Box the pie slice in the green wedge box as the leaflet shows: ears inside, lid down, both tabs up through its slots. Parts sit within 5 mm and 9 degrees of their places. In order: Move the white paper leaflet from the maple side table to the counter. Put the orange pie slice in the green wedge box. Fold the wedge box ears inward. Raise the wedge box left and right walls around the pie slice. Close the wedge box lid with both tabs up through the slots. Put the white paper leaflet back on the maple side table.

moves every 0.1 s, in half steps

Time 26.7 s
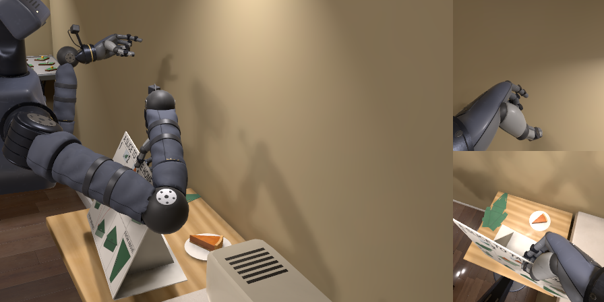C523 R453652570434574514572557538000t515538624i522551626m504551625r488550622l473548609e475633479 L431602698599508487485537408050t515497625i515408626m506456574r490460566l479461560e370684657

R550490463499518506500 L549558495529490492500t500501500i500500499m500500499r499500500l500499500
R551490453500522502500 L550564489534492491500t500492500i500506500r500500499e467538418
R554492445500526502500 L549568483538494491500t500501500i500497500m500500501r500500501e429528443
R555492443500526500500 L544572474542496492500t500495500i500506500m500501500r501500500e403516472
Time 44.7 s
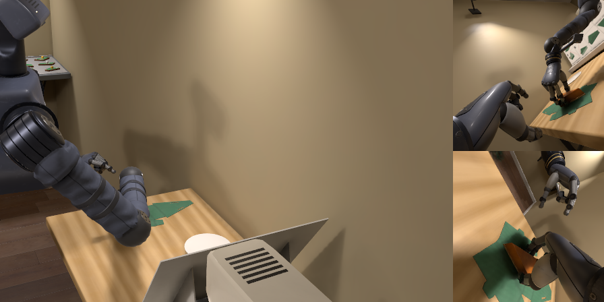C523 R438727640534591523444500583039t515516624i524568625m506572625r490541558l478541552e451677532 L408711666581558490445580524049t515497624i515409626m506457574r491460566l479461560e321634687

Rt500498500i500502500m500502500r500499500
Rt500497500i500504500m500504500
Rt500496500i500505500m500505500
Rt500489500i500517500m500512500r500500502l501498502
Rt500492500r500501504l501498503
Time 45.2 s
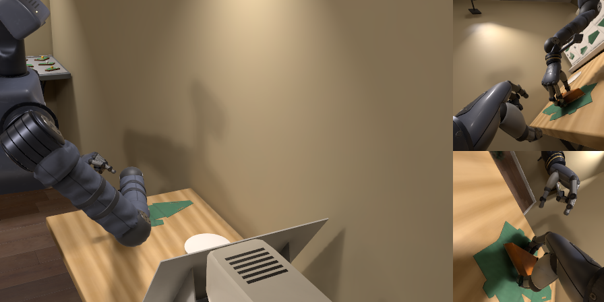C523 R438727640534591523445500583057t515508624i524579626m506582625r490541559l479540553e451677532 L408711666581558490445580524049t515497624i515409626m506457574r491460566l479461560e321634687

Rt500496500i500512500r500499506l501498503
Ri500504500m500503500l500500505
Rt500501500i500501500r500499503l500500503
Rr500500502l500500503
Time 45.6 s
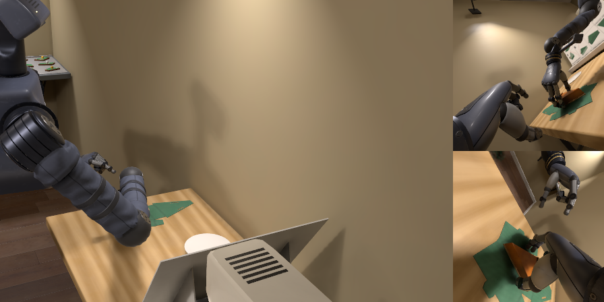C523 R438727640534591523445500583064t515507624i524587626m506586625r490540564l479539558e451677532 L408711666581558490445580524049t515497624i515409626m506457574r491460566l479461560e321634687

Rr500500502
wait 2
R496478497t500496500i500504500m500504500
R495456495
R493446495t500493500i500507500m500507500
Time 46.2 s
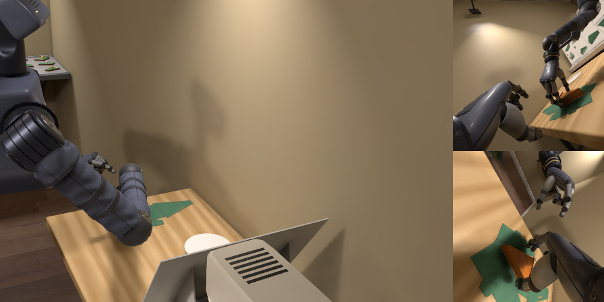C523 R438723639534591523444500583070t515505624i524589626m506589625r490540566l479539559e452676532 L408711666581558490445580524049t515497624i515409626m506457574r491460566l479461560e321634687

R493452495e518484503
R496470497e514488502
hold
hold
